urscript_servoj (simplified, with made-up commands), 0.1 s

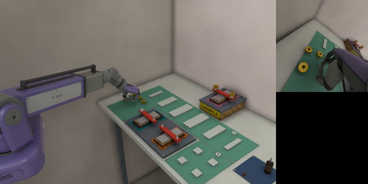R joints -37 77 106 -27 -49 49, 614 368 17, -1 0 -100, 100 3 -1, 0, tips 18 34 104, 19 60 104, 7 32 74, -8 29 68, -17 31 60. Torso joints 703. Base. Camera 287 -789 766, 26 83 -50, 94 -34 -7
servoj([-0.6529, 1.3461, 0.106, -0.4740, -0.8590, 0.8512])
rq_move(255)
set_thumb([0.018, 0.034, 0.104])
set_index([0.019, 0.060, 0.104])
set_middle([0.007, 0.032, 0.074])
set_ring([-0.008, 0.029, 0.068])
set_little([-0.017, 0.031, 0.060])
set_torso([0.703])
set_base([0.000, 0.000, 0.0000])

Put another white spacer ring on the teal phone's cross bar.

servoj([-0.5719, 1.3759, 0.076, -0.4176, -0.8522, 0.7390])
set_thumb([0.018, 0.036, 0.102])
set_index([0.020, 0.056, 0.102])
set_middle([0.007, 0.032, 0.073])
set_ring([-0.008, 0.029, 0.065])
set_base([0.000, 0.000, 0.0001])
